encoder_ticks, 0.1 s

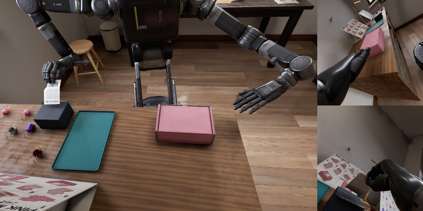R joints 36 102 -109 123 -86 -94 156, 291 -475 936, 93 -15 -34, 34 -5 94, 0, tips 15 44 124, 22 54 125, 4 53 125, -12 49 121, -27 50 110. L joints 47 52 -25 63 103 -91 -80, 498 390 868, 5 -20 -98, -23 95 -21, 30, tips 56 -104 75, 27 -144 97, 5 -153 102, -18 -145 97, -40 -123 85. Torso joints 267. Base. Camera 977 -29 1454, -67 3 -74, 9 100 -4
2460,3208,812,3448,1067,973,3822,0,15,44,124,22,54,125,4,53,125,-12,49,121,-27,50,110,2581,2642,1767,2765,3225,1016,1134,30,56,-104,75,27,-144,97,5,-153,102,-18,-145,97,-40,-123,85,267,0,0,2048

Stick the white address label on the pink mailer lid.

2460,3208,812,3447,1067,973,3822,1,17,62,116,20,41,120,4,46,122,-12,48,121,-27,51,110,2581,2642,1767,2765,3225,1015,1134,29,56,-104,75,27,-143,97,5,-153,102,-17,-145,97,-40,-123,85,267,0,0,2048
